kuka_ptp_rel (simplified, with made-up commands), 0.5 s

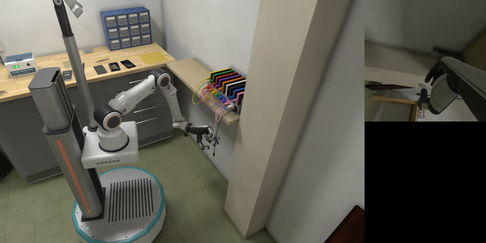R joints -31 67 99 -134 96 71, 653 29 622, 19 -93 -32, 96 11 25, 11, tips 24 44 154, 25 90 157, 9 62 105, -14 57 94, -30 55 85. Torso joints 392. Base. Camera 271 -1060 1728, 13 78 -61, 98 -18 -1

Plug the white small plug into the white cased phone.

PTP_REL {A1 0.25, A2 -0.04, A3 0.13, A4 -0.24, A5 -0.04, A6 0.13}
GRIP(4.8)
SET_thumb({thumb_x 0.1, thumb_y 3.8, thumb_z 0.0})
SET_index({index_x 1.1, index_y -4.7, index_z 0.1})
